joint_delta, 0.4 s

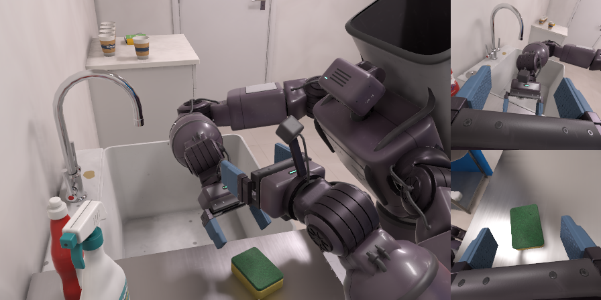R joints 109 38 -61 105 -74 47 -27, 580 180 995, -27 81 -52, 95 32 1, 94. L joints 46 74 26 127 -54 48 -21, 582 242 1184, 33 -94 -7, -94 -33 0, 94. Torso joints 93. Camera 751 724 1501, -21 -84 -50, -97 24 1

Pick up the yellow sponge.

R510492480498501490496500 L501501501500500500501500
